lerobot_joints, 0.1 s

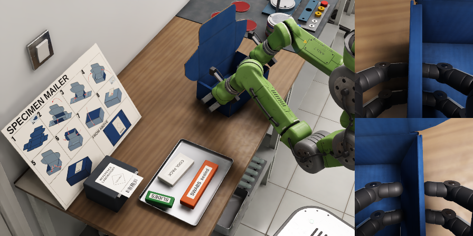R joints -13 -17 50 79 146 98 -107, 563 -103 36, 50 4 -86, 1 -100 -4, 20, tips 18 -19 128, 18 17 128, -18 18 127, -18 -20 128. L joints -14 -19 44 83 146 90 -102, 560 109 17, 56 0 -83, 1 -100 1, 4, tips 19 9 130, 18 -11 130, -18 -11 130, -18 9 130. Torso joints 723. Base. Camera -123 1032 1129, 46 -51 -72, -74 -67 0
{"right_j1.pos": -13.4, "right_j2.pos": -17.4, "right_j3.pos": 49.8, "right_j4.pos": 78.8, "right_j5.pos": 145.7, "right_j6.pos": 97.6, "right_j7.pos": -107.0, "right_grip.pos": 16, "right_thumb_x.pos": 18.5, "right_thumb_y.pos": -19.0, "right_thumb_z.pos": 128.3, "right_index_x.pos": 18.4, "right_index_y.pos": 17.2, "right_index_z.pos": 128.0, "right_middle_x.pos": -18.4, "right_middle_y.pos": 17.6, "right_middle_z.pos": 127.5, "right_ring_x.pos": -18.4, "right_ring_y.pos": -20.2, "right_ring_z.pos": 128.5, "left_j1.pos": -14.3, "left_j2.pos": -18.6, "left_j3.pos": 44.2, "left_j4.pos": 82.7, "left_j5.pos": 145.5, "left_j6.pos": 90.1, "left_j7.pos": -101.8, "left_grip.pos": 3, "left_thumb_x.pos": 19.0, "left_thumb_y.pos": 9.3, "left_thumb_z.pos": 129.8, "left_index_x.pos": 18.4, "left_index_y.pos": -11.0, "left_index_z.pos": 129.9, "left_middle_x.pos": -18.4, "left_middle_y.pos": -11.2, "left_middle_z.pos": 130.0, "left_ring_x.pos": -18.4, "left_ring_y.pos": 9.3, "left_ring_z.pos": 129.9, "t1.pos": 723.2, "forward.pos": 0.0, "left.pos": 0.0, "turn_left.pos": 0.0}

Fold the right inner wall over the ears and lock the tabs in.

{"right_j1.pos": -13.3, "right_j2.pos": -18.7, "right_j3.pos": 48.0, "right_j4.pos": 80.7, "right_j5.pos": 146.8, "right_j6.pos": 92.3, "right_j7.pos": -104.4, "right_grip.pos": 10, "right_thumb_x.pos": 18.5, "right_thumb_y.pos": -17.4, "right_thumb_z.pos": 127.8, "right_index_x.pos": 18.4, "right_index_y.pos": 11.3, "right_index_z.pos": 126.0, "right_middle_x.pos": -18.4, "right_middle_y.pos": 12.0, "right_middle_z.pos": 126.1, "right_ring_x.pos": -18.4, "right_ring_y.pos": -10.7, "right_ring_z.pos": 125.4, "left_j1.pos": -14.4, "left_j2.pos": -19.0, "left_j3.pos": 42.9, "left_j4.pos": 83.0, "left_j5.pos": 146.4, "left_j6.pos": 86.9, "left_j7.pos": -100.2, "left_grip.pos": 0, "left_thumb_x.pos": 18.7, "left_thumb_y.pos": -2.4, "left_thumb_z.pos": 120.8, "left_index_x.pos": 18.4, "left_index_y.pos": 10.7, "left_index_z.pos": 115.2, "left_middle_x.pos": -18.4, "left_middle_y.pos": 9.9, "left_middle_z.pos": 115.6, "left_ring_x.pos": -18.4, "left_ring_y.pos": -11.4, "left_ring_z.pos": 115.3, "t1.pos": 722.5, "forward.pos": -0.2, "left.pos": 0.1, "turn_left.pos": 0.0}
